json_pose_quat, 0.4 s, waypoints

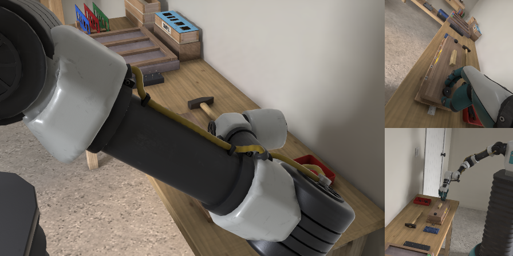R 384 -476 882, 0 0 -100, 99 17 0, 32, tips 14 24 124, 24 70 125, 7 70 125, -10 40 66, -21 39 59. Base. Camera -341 -302 1504, 83 -11 -55, -12 -99 1
{"arm": {"position": [0.384, -0.476, 0.882], "rotation": [0.001, 0.643, 0.765, 0.003], "gripper": 0.032, "thumb": [0.014, 0.024, 0.124], "index": [0.024, 0.070, 0.125], "middle": [0.007, 0.070, 0.125], "ring": [-0.010, 0.040, 0.066], "little": [-0.021, 0.039, 0.059]}, "base": [0.000, 0.000, 0.000]}

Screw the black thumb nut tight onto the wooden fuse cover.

{"arm": {"position": [0.384, -0.477, 0.882], "rotation": [-0.002, 0.652, 0.758, -0.001], "gripper": 0.023, "thumb": [0.015, 0.028, 0.124], "index": [0.024, 0.066, 0.125], "middle": [0.007, 0.064, 0.125], "ring": [-0.009, 0.040, 0.065]}}
